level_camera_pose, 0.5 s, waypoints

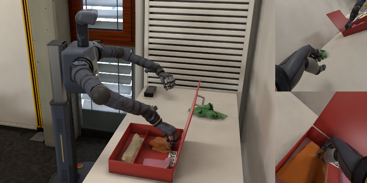R 184 916 1513, 13 99 -3, 96 -14 -24, 0, tips 15 42 124, 22 56 126, 4 55 125, -13 52 122, -28 53 109. L 220 843 2140, 23 81 -55, -46 58 67, 18, tips 15 -30 124, 21 -63 125, 4 -63 125, -12 -64 121, -28 -66 109. Base. Camera 1747, 0 38 93, 100 0 0
R546729628513599497596486476000t500500500i500500500m500500500r500500500l500500500 L555711785523581445454558567018t500500500i500500500m500500500r500500500l500500500 B500500500

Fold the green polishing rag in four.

R546729628515599496596484476019t500488501i499507500m500509500r500512500l501513500
